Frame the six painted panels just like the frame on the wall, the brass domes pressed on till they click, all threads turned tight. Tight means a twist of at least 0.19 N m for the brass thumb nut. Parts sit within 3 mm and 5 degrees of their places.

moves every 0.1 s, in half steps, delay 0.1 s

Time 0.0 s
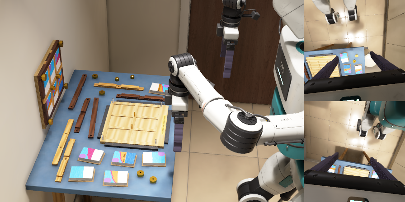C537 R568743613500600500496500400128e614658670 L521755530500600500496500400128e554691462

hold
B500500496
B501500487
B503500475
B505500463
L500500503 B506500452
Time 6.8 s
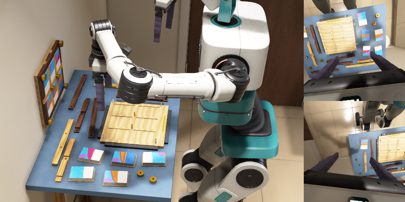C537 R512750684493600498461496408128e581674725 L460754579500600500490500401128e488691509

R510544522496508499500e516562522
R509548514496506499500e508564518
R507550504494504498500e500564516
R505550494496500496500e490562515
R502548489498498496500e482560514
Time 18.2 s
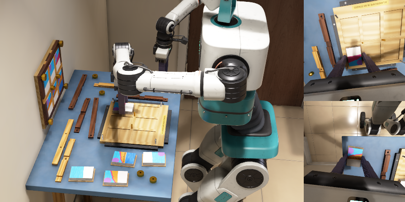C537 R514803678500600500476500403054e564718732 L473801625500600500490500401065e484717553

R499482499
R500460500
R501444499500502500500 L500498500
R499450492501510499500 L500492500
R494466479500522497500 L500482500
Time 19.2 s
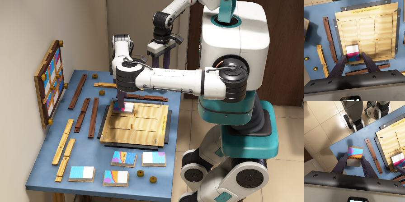C537 R510791664500600500428500431054e551721729 L472791623500600500490500401071e483712550

R484500424499588501500e423538454 L472498420500498500500
R484500424499588501500e424536447 L469500406500496500500
R481500425500586500500e426534442 L467500401
R481500425500586500500 L467500401499498499500
R481500425499588501500 L466500403499496499500
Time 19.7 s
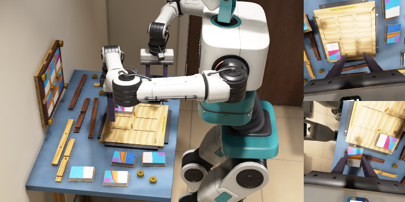C537 R505791643500600500400500506054e529731716 L464791599500600501492500400074e482710529

R481500425499588501500e443522431 L464500402
R483500423499588501500e442504430 L466500400500496500500
R484500424500586500500e443488431 L466500400
R483502426500586500500e452492431 L466502400499498499500
R483506426499588501500e460500430 L466504400497496500500
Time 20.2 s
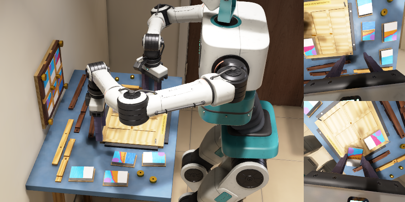C537 R500791622500600501438500578054e512734697 L454791571500600501495501400074e487709507

R483508426499586501500e465496431 L467506401
R485508433499576501500e473500436 L467508401500498500500
R487506446499564501500 L466512403500496500500
R491504465499544501500 L471514413
R495502482500522500500 L473510428
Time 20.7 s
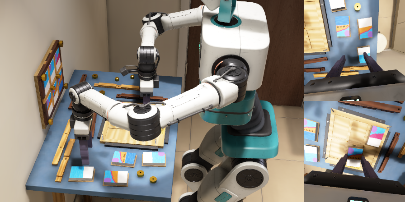C537 R496793604500600501504499600054e503735679 L444793544500600501498501400074e495710492

R498500493500508500500 L483506453497498500500
L493504475
L497502492
L499500499500500500500
L500500500
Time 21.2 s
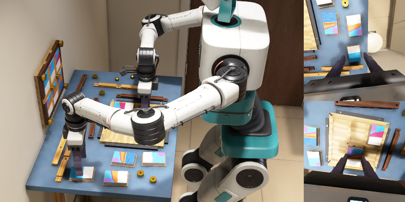C537 R496793602500600501510499600054e503736676 L441794535500600500499500400074e498711489

hold
hold
R501506501499500499500 L500508500
R501512501497500497500 L500516500
R501520499494500498500 L500524500
R501524499494500498500 L500530500
